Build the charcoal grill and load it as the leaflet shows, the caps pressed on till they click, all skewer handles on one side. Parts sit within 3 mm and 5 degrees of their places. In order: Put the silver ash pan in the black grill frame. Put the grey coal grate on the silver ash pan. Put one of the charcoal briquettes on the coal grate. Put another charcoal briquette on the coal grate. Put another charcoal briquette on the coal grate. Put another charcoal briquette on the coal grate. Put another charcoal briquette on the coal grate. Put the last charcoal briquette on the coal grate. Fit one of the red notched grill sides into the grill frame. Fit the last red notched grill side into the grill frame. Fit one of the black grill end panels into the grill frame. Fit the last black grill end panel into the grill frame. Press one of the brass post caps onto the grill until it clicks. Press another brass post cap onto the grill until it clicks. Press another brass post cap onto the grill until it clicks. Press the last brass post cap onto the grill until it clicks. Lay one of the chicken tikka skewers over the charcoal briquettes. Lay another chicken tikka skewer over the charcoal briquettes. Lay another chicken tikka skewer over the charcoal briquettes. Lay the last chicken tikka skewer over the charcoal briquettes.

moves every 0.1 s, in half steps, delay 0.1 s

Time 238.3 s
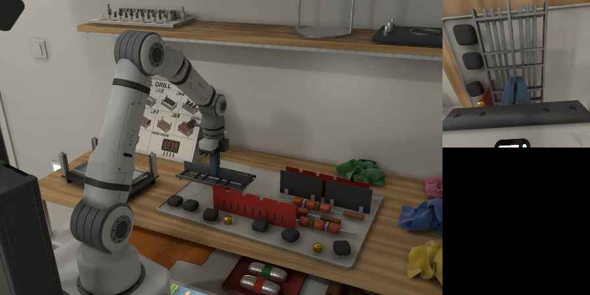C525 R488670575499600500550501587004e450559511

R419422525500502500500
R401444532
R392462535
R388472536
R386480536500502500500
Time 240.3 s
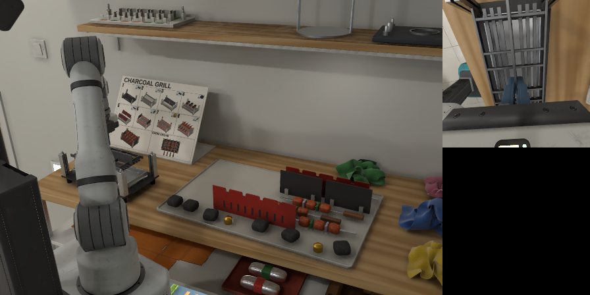C525 R395668604500600500554500584004e413564525

R502524500
R502508500
hold
hold
R500510500
R500522500
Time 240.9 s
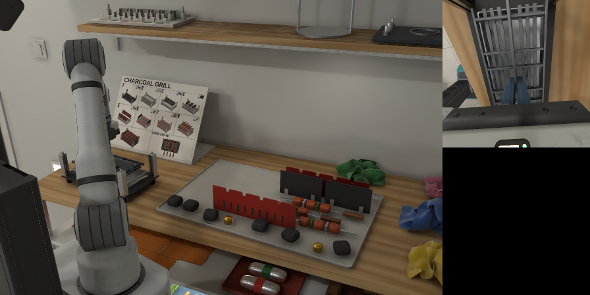C525 R395673604500600500554500584004e413566527

R500528500
R500524500
R502520498
R502514498
R500508498498500498500
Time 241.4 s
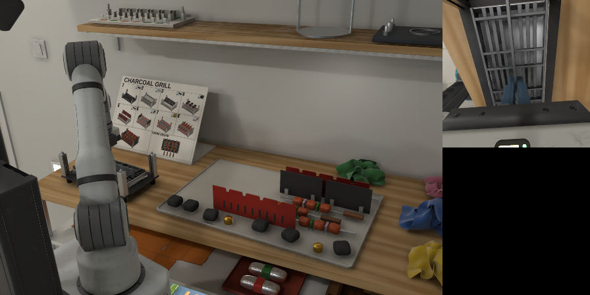C525 R395679604499600500554500584004e412568530

hold
hold
hold
R500502500500500502514
R500502500500500502511
hold
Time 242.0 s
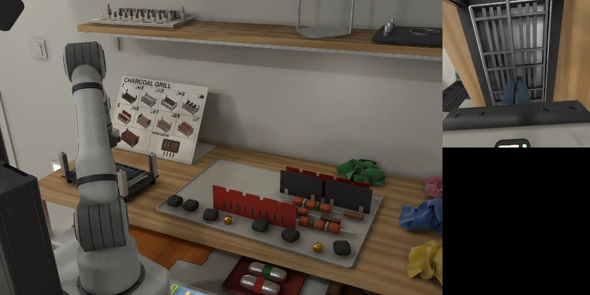C525 R395681604501600499554501584004e412569531

hold
hold
hold
R502478500500502500500
R507456495500504500540
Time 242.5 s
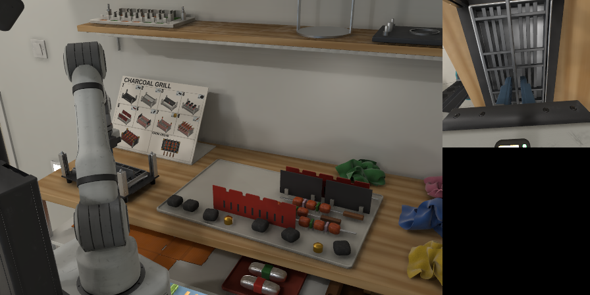C525 R395681604500600499554501584015e412569531

R527438480500512500540
R549442463500522500538
R574460449500530500500
R586484439500536500500
R594502434500540500500
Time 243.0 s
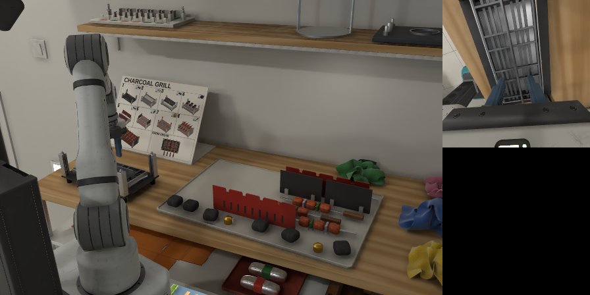C525 R404669598500600499565501576045e417561521

R594508432498540500500
R594510432498538498500
R594510434500538498500
R596510434500540498500
R596510434500540500500
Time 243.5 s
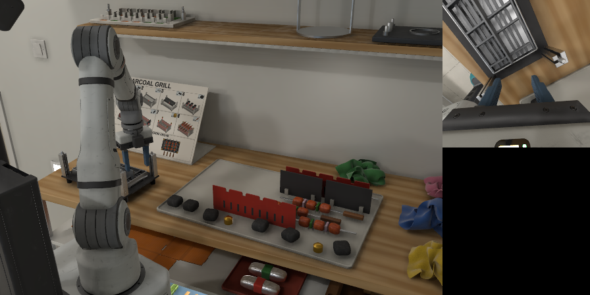C525 R427671581499600499587501550056e426555509

R596510434500538500500
R594510434500538498500
R594510434500538498500
R596510434500540498500
R596510434500540500500
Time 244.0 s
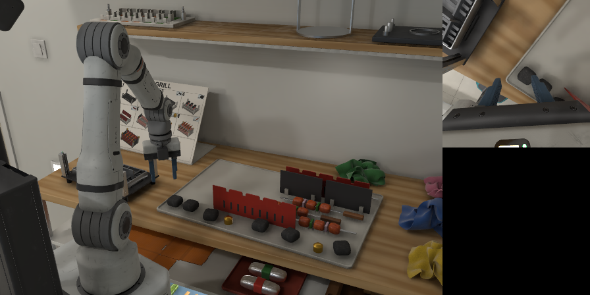C525 R451673565499600500598501518056e434552499

R596510434498538498500
R596512434498538498500
R594512436500536498500
R581514444500530498500
R565516457500522498500
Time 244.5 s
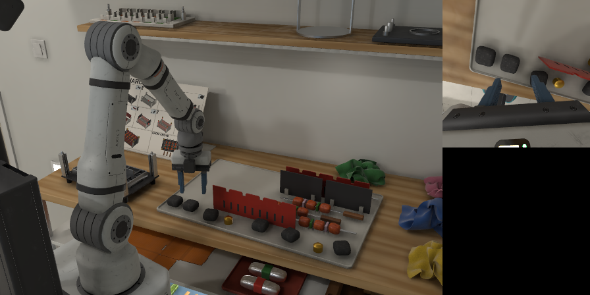C525 R474676548499600500599501484056e440551494

R546520469500512498500
R531522479500506498500
R516514488
hold
hold
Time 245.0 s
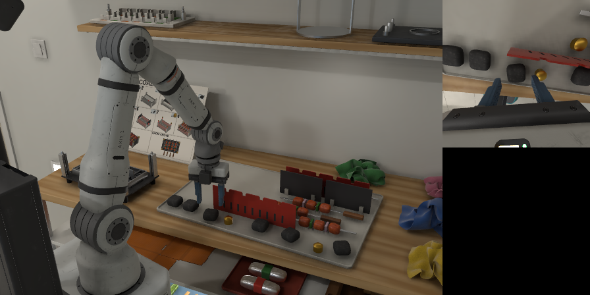C525 R485681541499600500596501473056e446552494

hold
hold
R498510502
R498522500
R498538500
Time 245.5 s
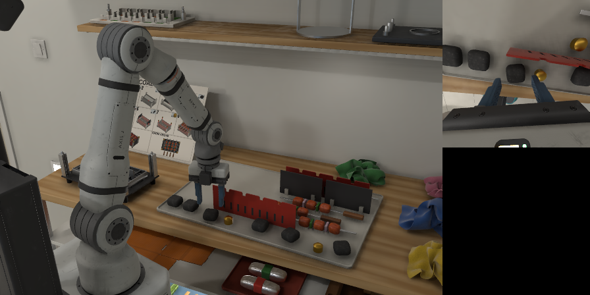C525 R485682541500600500596500473056e446552495

R500544500
R500540500
R500530500
R498516500
hold
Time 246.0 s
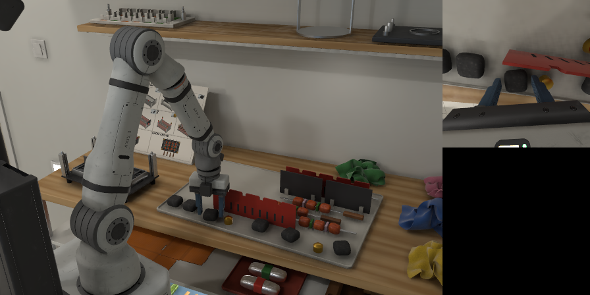C525 R485691541500600500596500473056e451555501

R500500500
R500500500500500500474
R500500500
hold
hold
hold
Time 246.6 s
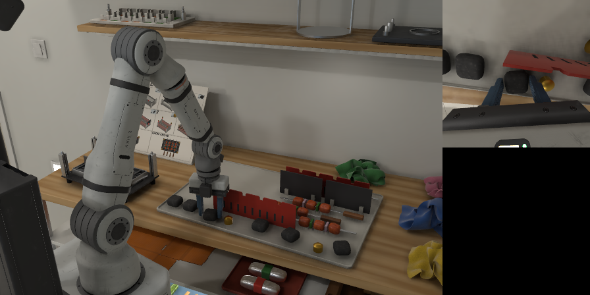C525 R485691541500600500596500473044e452556501

hold
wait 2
R494478503
R485456508500502500500
R461440524500504500500
R437442537500508500500
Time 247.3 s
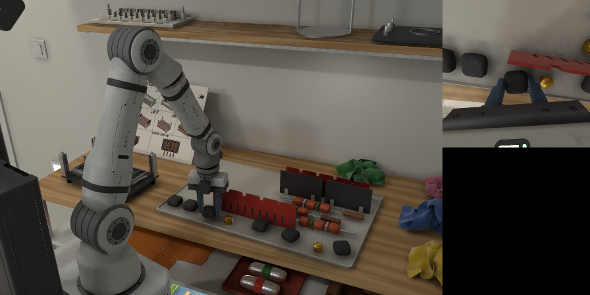C525 R484687542500600500596500473041e449554499

R416452550500510500500
R407464555500510502500
R401474558500510502500
R401478560500512502500
R401480560500512502500
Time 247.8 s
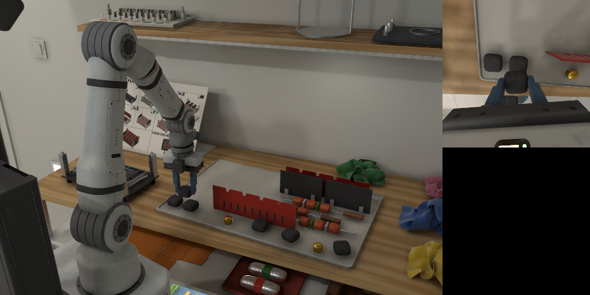C525 R466677552500600500594500467041e437551495

R402480562500512502500
R402484562500512502500
R400484562500512502500
R400486562500510502500
R402488562500510502500
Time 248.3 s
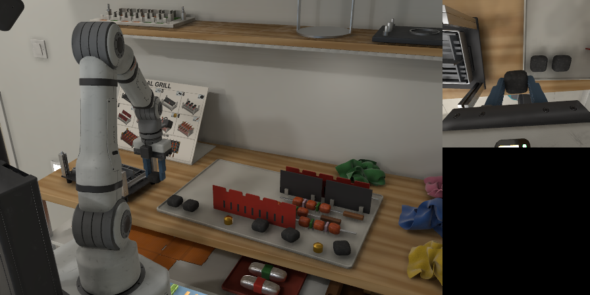C525 R439672568500600499590499456041e430552500

R402490562502512502500
R403492560502512502500
R414496552500510502500
R431504542
R452512531500504502500
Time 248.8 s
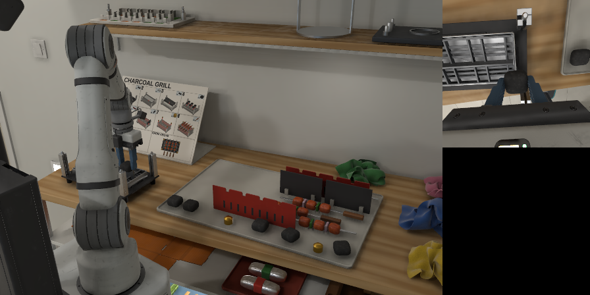C525 R416669583500600500585500448041e422555509

R467516521
R481514511
hold
R500500500
hold
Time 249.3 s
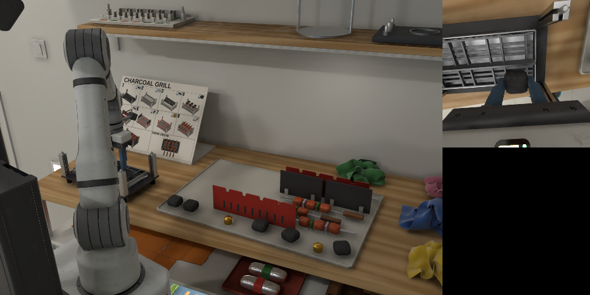C525 R408672588499600500584500446041e419558515

hold
hold
R502510498500500498500
R504520497
R502530498
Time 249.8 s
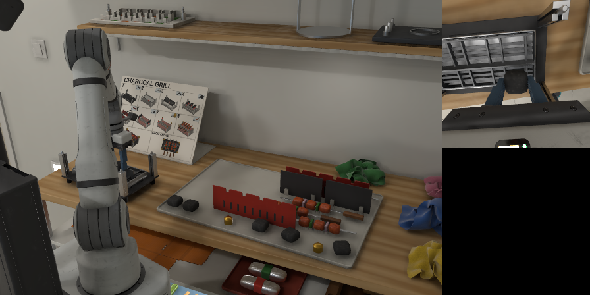C525 R408673588500600500584500446041e419558515

R502530500
R500528500
R500524500
R500518500
R500512500
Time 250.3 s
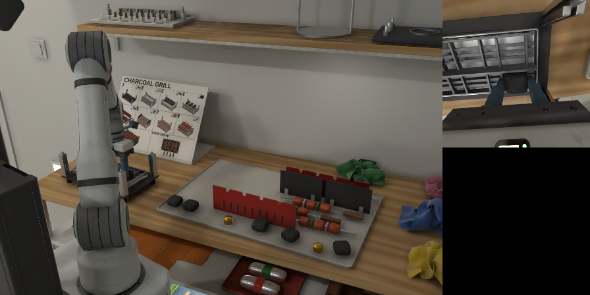C525 R409680587500600499584500446041e419560519

R500506500
hold
hold
R500502500500500498514
R500502500500500498511
hold
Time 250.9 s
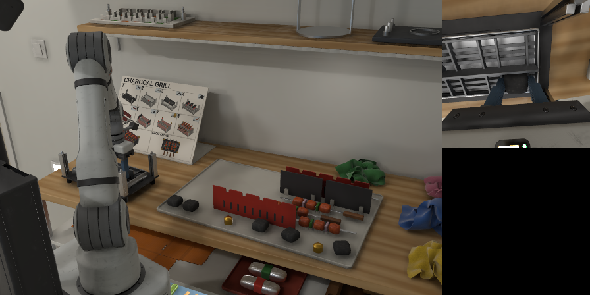C525 R409681588501600500584499446048e418560520

hold
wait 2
R502476498
R509452495500500500509
R534436481
R562440467
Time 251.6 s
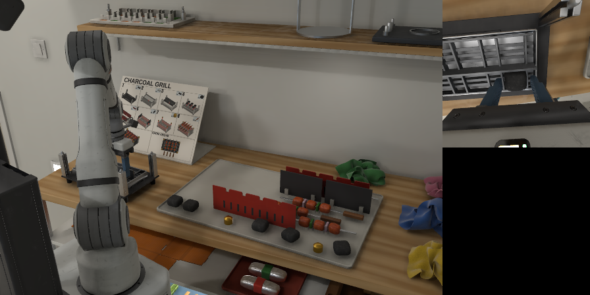C525 R409677587501600500584499446052e419559517

R586460454
R599482444500498500500
R605500441
R607506441
R605508441
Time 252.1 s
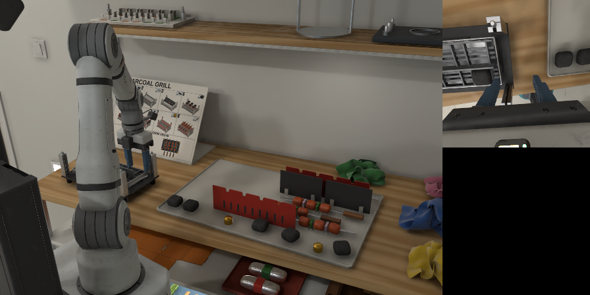C525 R430669576500600500585500447061e427553503

R605508441500498500500
R607510441
R607510441
R607510441
R607508441498498498500
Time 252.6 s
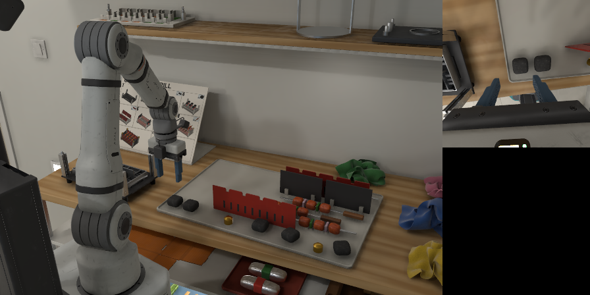C525 R456671561499600500585501448061e434551495

R609510440
R607510441
R607510441
R607510443500498498500
R609512442
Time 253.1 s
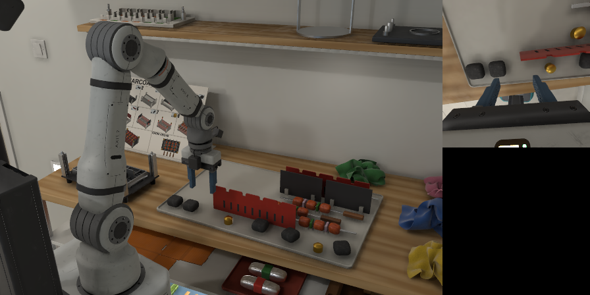C525 R482673546499600500586501449061e442551492

R609512442
R607512441
R603514443500498500500
R592518451
R577520459
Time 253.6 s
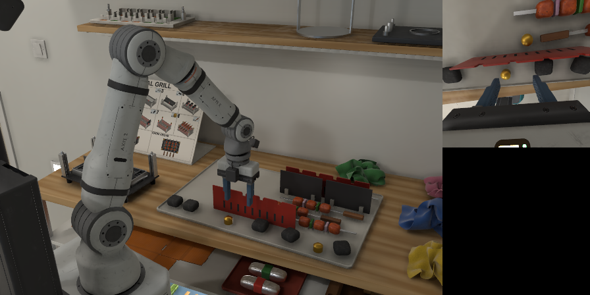C525 R508676532499600501587501450061e454554492

R556522470498500498500
R538522481
R519514491
R506506497
hold
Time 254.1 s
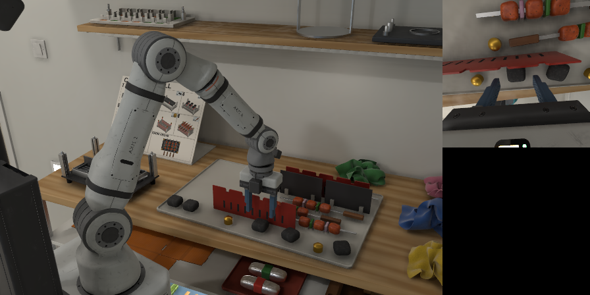C525 R521681526499600500587501450061e464557493

hold
hold
R498510500
R498524502502502500500
R498538502
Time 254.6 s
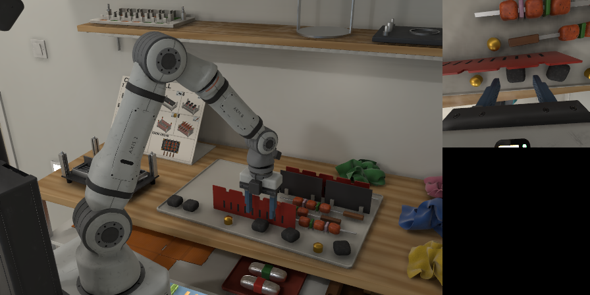C525 R521682525499600500587501450061e464558493

R500542500
R500538500
R500530500
R500518500
hold
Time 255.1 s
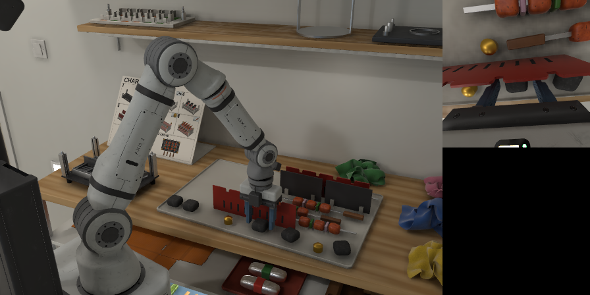C525 R521691526499600501586501450061e470561496

hold
R500498500500500500469
hold
hold
hold
hold
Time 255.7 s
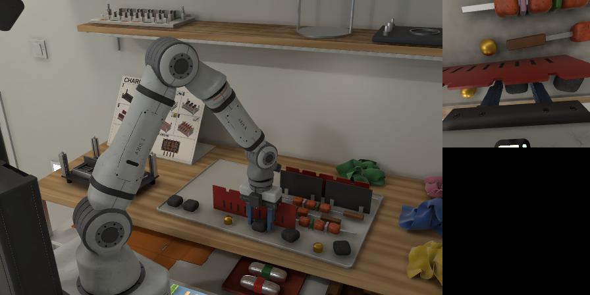C525 R521691526499600501586501450046e470561496

hold
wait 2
R489482506
R472464514
R443456528
R421460539
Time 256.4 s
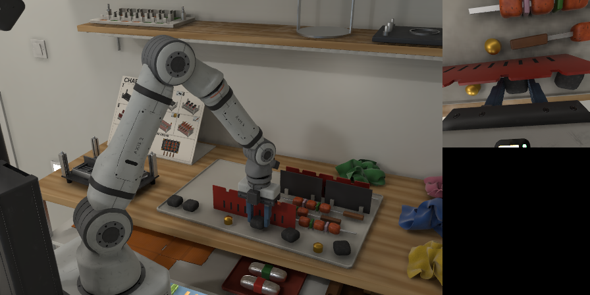C525 R519688527499600501586501450042e467559495

R404468548500502500500
R398474553
R397478555
R399480557
R399482559
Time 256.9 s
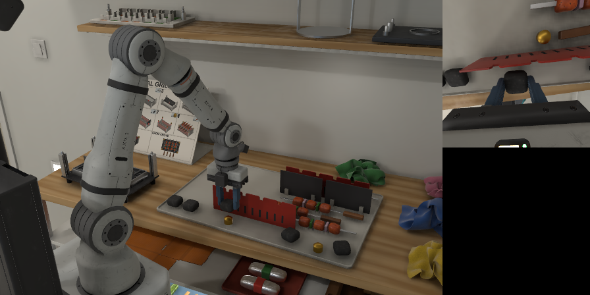C525 R499681537500600500586500449042e451553495

R401482560500502502500
R402484564
R404484568
R407484572
R407484574502502502500
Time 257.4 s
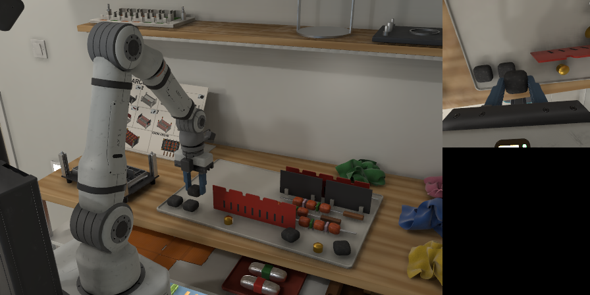C525 R472676553500600500585500448042e440552496

R410484575
R410486575
R410486575
R408486576500502502500
R408486576
